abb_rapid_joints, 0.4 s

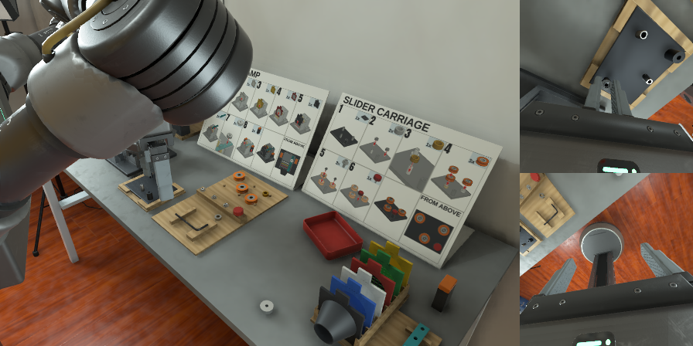R joints 126 24 -83 131 -84 39 -159, 359 -141 327, 0 0 -100, 0 -100 0, 110. L joints 102 52 -125 128 -65 -9 113, 390 340 36, 0 0 -100, -75 -66 0, 17. Torso joints 705. Base. Camera 299 -699 680, 33 77 -55, 92 -40 0
T_ROB_R: MoveAbsJ [125.6,24.3,-82.7,130.6,-83.6,38.7,-159.3], vmax, fine, tool0;
T_ROB_R: g_MoveTo 110.0;
T_ROB_L: MoveAbsJ [102.1,51.6,-124.7,128.2,-65.2,-9.2,113.4], vmax, fine, tool0;
T_ROB_L: g_MoveTo 17.0;
Set_torso [705.3];
Set_base [0.0,0.0,0.0];

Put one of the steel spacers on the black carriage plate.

T_ROB_L: MoveAbsJ [99.9,51.3,-124.9,127.1,-64.0,-10.9,112.4], vmax, fine, tool0;
T_ROB_L: g_MoveTo 9.7;
